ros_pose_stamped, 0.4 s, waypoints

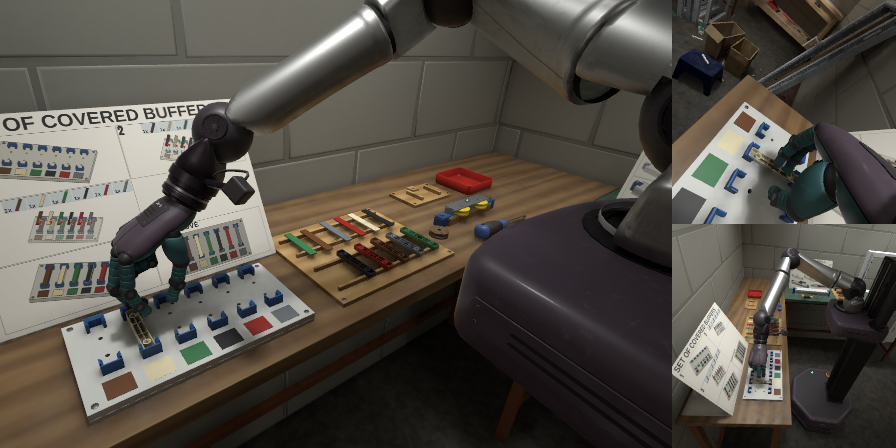R 455 357 54, 0 0 -100, -9 100 0, 21, tips 15 29 124, 24 64 125, 7 64 125, -10 42 59, -22 40 53. Base. Camera -33 405 398, 74 -50 -45, -53 -85 6
pose: {position: {x: 0.4552, y: 0.3571, z: 0.0537}, orientation: {x: -0.047, y: 0.999, z: -0.002, w: 0.002}}
gripper: {position: 0.0205}
thumb: {thumb_x: 0.0153, thumb_y: 0.0288, thumb_z: 0.1242}
index: {index_x: 0.0238, index_y: 0.0645, index_z: 0.1254}
middle: {middle_x: 0.0067, middle_y: 0.0642, middle_z: 0.1246}
ring: {ring_x: -0.0100, ring_y: 0.0417, ring_z: 0.0586}
little: {little_x: -0.0220, little_y: 0.0404, little_z: 0.0529}
base: {forward: 0.0000, left: 0.0000, turn_left: 0.000}

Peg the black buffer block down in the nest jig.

pose: {position: {x: 0.4574, y: 0.1969, z: 0.0591}, orientation: {x: -0.056, y: 0.998, z: 0.002, w: 0.000}}
gripper: {position: 0.0211}
thumb: {thumb_x: 0.0154, thumb_y: 0.0294, thumb_z: 0.1238}
index: {index_x: 0.0238, index_y: 0.0650, index_z: 0.1254}
middle: {middle_x: 0.0067, middle_y: 0.0648, middle_z: 0.1250}
ring: {ring_x: -0.0099, ring_y: 0.0409, ring_z: 0.0656}
little: {little_x: -0.0216, little_y: 0.0397, little_z: 0.0579}
base: {forward: 0.0001, left: 0.0000, turn_left: 0.000}
